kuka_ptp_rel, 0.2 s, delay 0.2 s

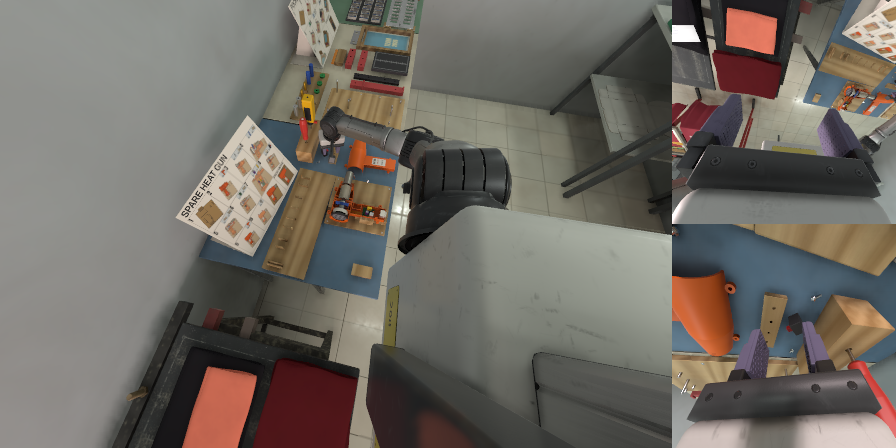R joints -14 46 18 75 44 -70 46, 305 -686 941, 10 -14 -98, 93 37 5, 44. L joints 124 32 -94 101 121 -99 70, 454 118 1521, 0 0 -100, 0 -100 0, 94. Torso joints 587. Base. Head -80 69. Camera 170 -55 1711, 6 -36 -93, -98 -17 0

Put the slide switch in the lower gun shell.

R: PTP_REL {A1 3.57, A2 0.23, A3 -2.35, A4 -4.51, A5 0.49, A6 1.57, A7 -5.85}
